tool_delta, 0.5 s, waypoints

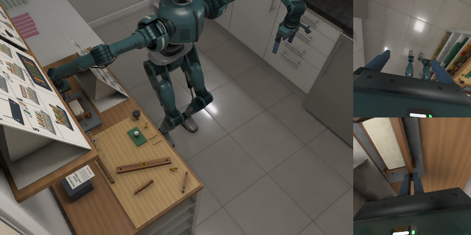R -608 1300 1070, -10 98 15, -83 0 -56, 9. L 525 1012 1170, 0 100 0, -76 0 -65, 110. Base. Camera 1403, 1 81 59, 100 -1 0

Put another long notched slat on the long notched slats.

R502500513500500499491 B500500500
